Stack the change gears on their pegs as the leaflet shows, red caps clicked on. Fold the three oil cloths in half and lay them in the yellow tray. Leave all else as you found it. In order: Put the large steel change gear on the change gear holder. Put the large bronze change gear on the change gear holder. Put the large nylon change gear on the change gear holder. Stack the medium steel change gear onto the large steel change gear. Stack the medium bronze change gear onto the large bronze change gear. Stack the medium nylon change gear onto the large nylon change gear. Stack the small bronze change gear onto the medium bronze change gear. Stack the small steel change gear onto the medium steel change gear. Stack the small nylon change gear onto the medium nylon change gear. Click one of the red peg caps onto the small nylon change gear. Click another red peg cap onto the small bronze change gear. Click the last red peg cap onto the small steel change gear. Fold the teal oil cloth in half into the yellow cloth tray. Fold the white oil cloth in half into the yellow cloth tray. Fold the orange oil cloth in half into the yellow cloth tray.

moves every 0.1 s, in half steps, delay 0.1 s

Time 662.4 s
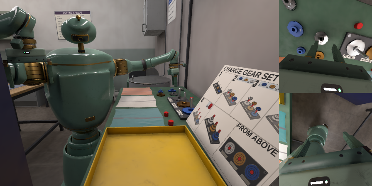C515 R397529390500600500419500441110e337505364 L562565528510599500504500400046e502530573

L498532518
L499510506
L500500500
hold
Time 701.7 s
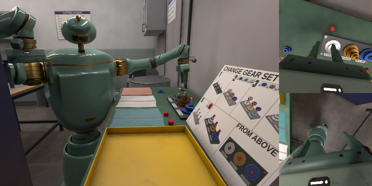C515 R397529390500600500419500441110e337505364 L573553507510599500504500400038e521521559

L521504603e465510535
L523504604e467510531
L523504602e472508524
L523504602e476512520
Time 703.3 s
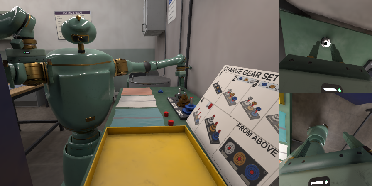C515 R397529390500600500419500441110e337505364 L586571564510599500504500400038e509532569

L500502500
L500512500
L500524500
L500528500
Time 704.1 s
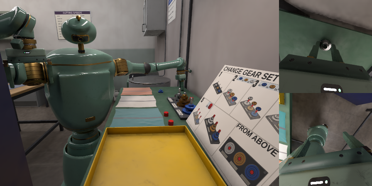C515 R397529390500600500419500441110e337505364 L586578564510599501504500400038e508534569

hold
hold
L500500500500500500476
hold
hold
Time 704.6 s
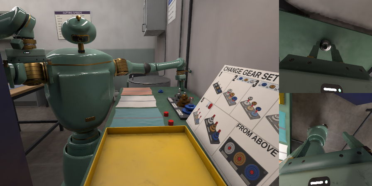C515 R397529390500600500419500441110e337505364 L586578564511599500504500400024e508534569

hold
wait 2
L498472500
L498440498
L497424494e510478495
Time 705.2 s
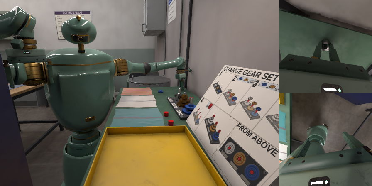C515 R398529390500600500419500441110e337505364 L586572563511599500504500400024e508532569

L497424494e515482491
L499426492
L497430484
L487436463
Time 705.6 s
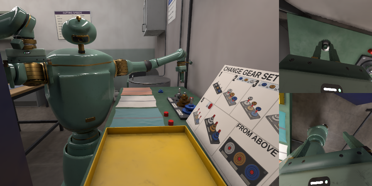C515 R398529390500600500419500441110e337506364 L585557561510599500504500400024e511527567

L479448440
L475470418e496484502
L470488404e502492500
L467496400
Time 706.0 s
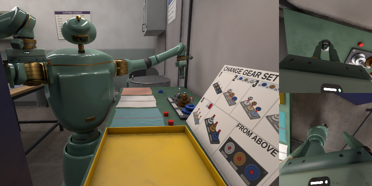C515 R397529390500600500419500441110e337505364 L580550545511599501504501400024e511523568

L467500400
L467500396
L467500396e521492482
L467498398e526496478
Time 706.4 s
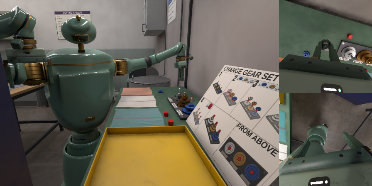C515 R397529390500600500419500441110e337505364 L573550524510599501504500400024e513521565

L467498398500500500500e532496471
L467498400e535498467
L467502400
L473502414
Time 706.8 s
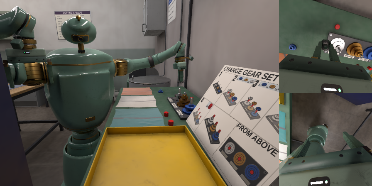C515 R397529390500600500419500441110e337505364 L566550502511599501504501400024e521520558

L476508430
L481512445
L486514459
L492508479
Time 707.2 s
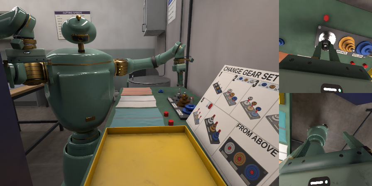C515 R397529390500600500419500441110e337505364 L562553490510599501504501400024e526521552

hold
hold
hold
L500504498
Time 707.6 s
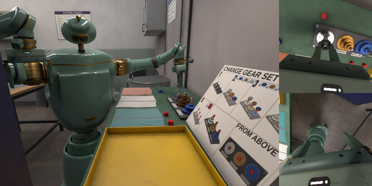C515 R397529390500600500419500441110e337505364 L562553489510599501504500400024e527521552

L500510496
L498512496
L498512496
L498512500
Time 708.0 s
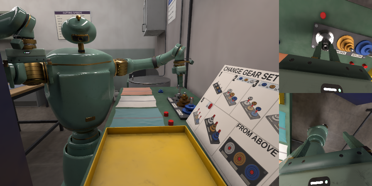C515 R397529390500600500419500441110e337505364 L562556488510599501504501400024e527521551

L498514498498500500500
L498514496
L498510496
L498506496
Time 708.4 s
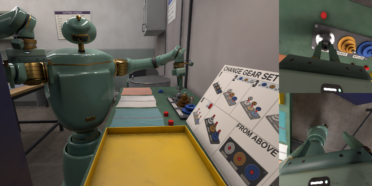C515 R397529390500600500419500441110e337505364 L562558489511599501504501400024e526521552

hold
L498500496
hold
L498502496
L498516496
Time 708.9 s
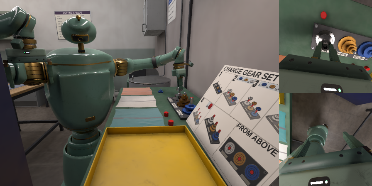C515 R397529390500600500419500441110e337505364 L562559489511599501504501400024e526521552

L498530496
L498528496
L498518496
L498508496
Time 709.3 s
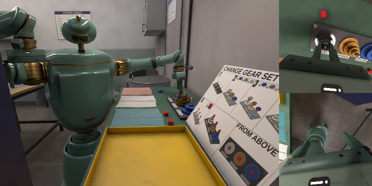C515 R397529390500600500419500441110e337505364 L562564489511599501504500400024e525521553

hold
hold
L498506496500500500514
hold
hold
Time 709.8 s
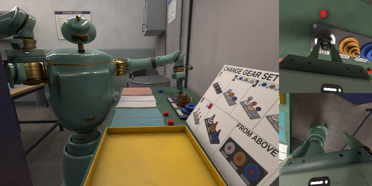C515 R397529390500600500419500441110e337505364 L562564488511599501504500400038e525521553

L500504498
hold
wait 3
L500470498
L498438502
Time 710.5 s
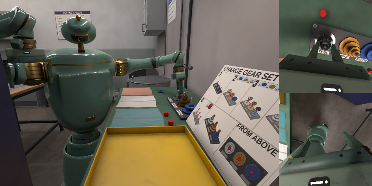C515 R397529390500600500419500441110e337505364 L562562488511599501504501400038e526521553

L490436527498490500500
L481456554500480500500e473496534
L473480579500472500500
L470498595500466500500
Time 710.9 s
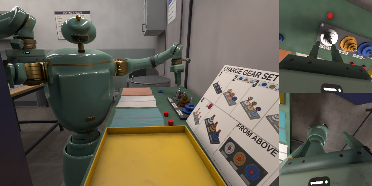C515 R397529390500600500419500441110e337505364 L558552498511599502516500401038e520519559

L467506601500464502500
L465506601500464502500e417492563
L465506601500464502500e415500558
L464506599500464500500e412500550
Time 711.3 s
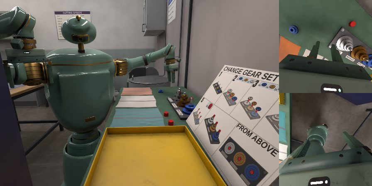C515 R397529390500600500419500441110e337505364 L551554519510599504542499409038e502518573

L464508599500464500500e411500542
L466510597500466502500e417504533
L471518587502470502500e428514526
L474528572502476502500
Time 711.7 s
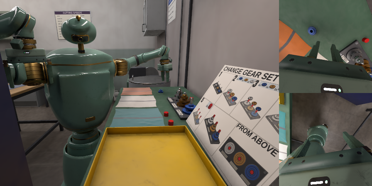C515 R397529390500600500419500441110e337505364 L544556540508599506563500422038e484519580

L479540556
L484550546500496500500
L487556537e468556505
L488554529e472556502
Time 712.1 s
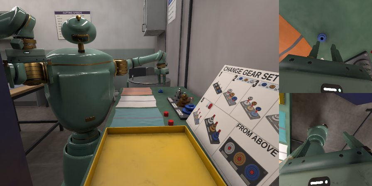C515 R397529390500600500419500441110e337505364 L541566550508599507567500426038e475528583

L493534517
L499512506
L500500500
hold
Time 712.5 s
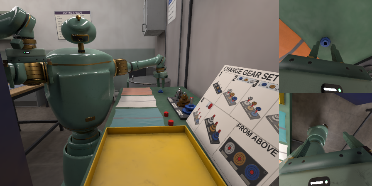C515 R397529390500600500419500441110e337505364 L540571552508599507567500426038e473532583

hold
hold
hold
L500500502
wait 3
L500512500
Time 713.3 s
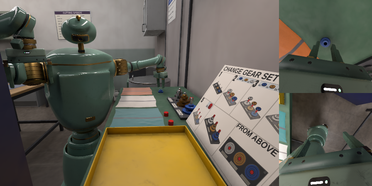C515 R397529390500600500419500441110e337505364 L540571552508599507567500426038e473532583

L500526500
L500530498
L500526500e500524496
L500518500e502520496
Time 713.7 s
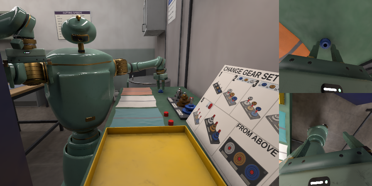C515 R397529390500600500419500441110e337505364 L540576552508599507567500426038e473536582

L500514500e498514498
Le502506498
hold
hold
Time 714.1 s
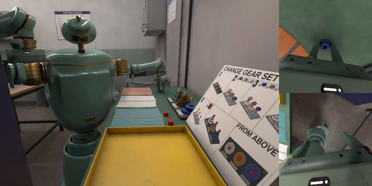C515 R397529390500600500419500441110e337505364 L540578552508599507567500426038e473538582

L498500502500500500476
hold
L500500500
hold
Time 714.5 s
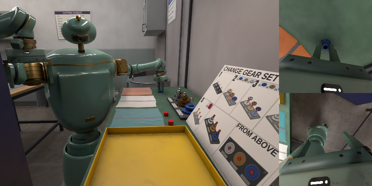C515 R397529390500600500419500441110e337505364 L540578552508599507567500426024e473538582

L500500500
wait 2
L500470498
L502440498e508454505
L502428496e514446503
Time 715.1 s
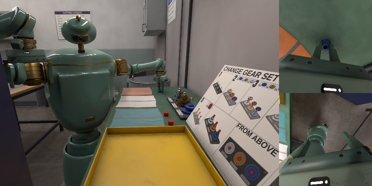C515 R398529390500600500419500441110e337505364 L540574552508599507567500426024e473533582

L502428496e508446503
L501430492e508444501
L503432486e514444497
L507438467500504500500e525446492
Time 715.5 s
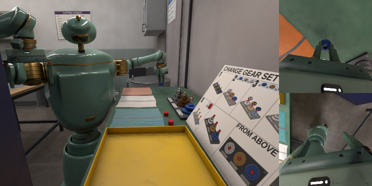C515 R397529390500600500419500441110e337505364 L541559550508599507567500426024e476521582

L511448445500510500500e539452489
L515468422500516500500e557464483
L518486408500518500500e570480478
L522496402500518500500e578488471
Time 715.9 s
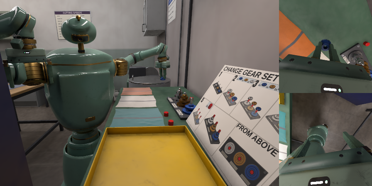C515 R397529390500600500419500441110e337505364 L543550537508599507561500421024e487513579

L521500398498518500500e581492465
L520500400498518498500e581496459
L520498402498520498500e582502453
L520498400500520500500e586508446
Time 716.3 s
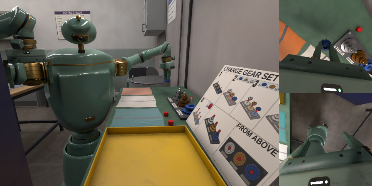C515 R397529390500600500419500441110e337505364 L548550516509599506550500413024e505512570

L520500400500518500500e585514438
L521500400500518498500e582524431
L520498400498518498500e581536419
L520498400498518498500
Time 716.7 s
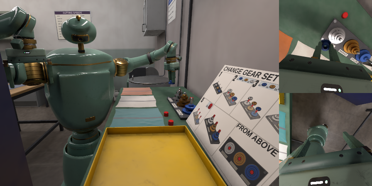C515 R397529390500600500419500441110e337505364 L552550494509599505537501407024e523517555

L521500400500520498500
L520502400500520500500e561550394
L519500398500518500500e547528398
L518496400498518498500e534506409
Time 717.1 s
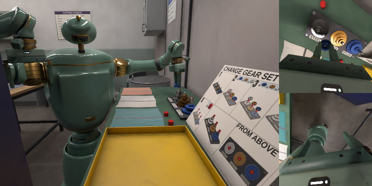C515 R398529390500600500419500441110e337505364 L556551473509600503524501403024e537526533

L520498400498518498500e527494411
L520498400498518498500e520490410
L520500404500518498500e513488417
L517502416500516498500e508488425
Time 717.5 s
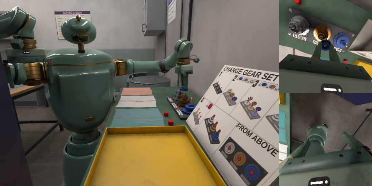C515 R397529390500600500419500441110e337505364 L560550451509600502511501401024e541524513

L514506433498510498500e503490444
L512510449e500494458
L509512461498502498500e499500468
L506510479
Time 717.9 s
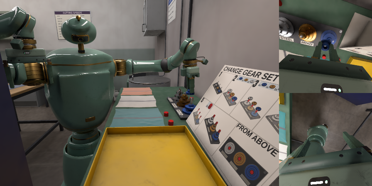C515 R397529390500600500419500441110e337505364 L563552437510600501504501400024e542523503

L503506494
hold
hold
hold
